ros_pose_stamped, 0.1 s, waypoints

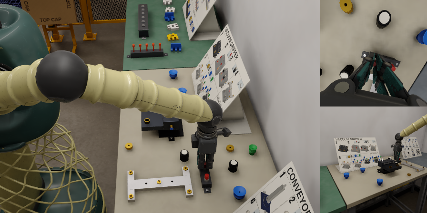R 795 -267 52, 0 0 -100, 11 -99 0, 8. Camera 728 -1095 1017, -7 76 -65, 100 7 -3
pose: {position: {x: 0.7950, y: -0.2666, z: 0.0525}, orientation: {x: 0.999, y: 0.054, z: 0.001, w: 0.001}}
gripper: {position: 0.0079}

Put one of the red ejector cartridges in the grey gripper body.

pose: {position: {x: 0.7951, y: -0.2662, z: 0.0527}, orientation: {x: 0.999, y: 0.051, z: 0.002, w: 0.001}}
gripper: {position: 0.0001}
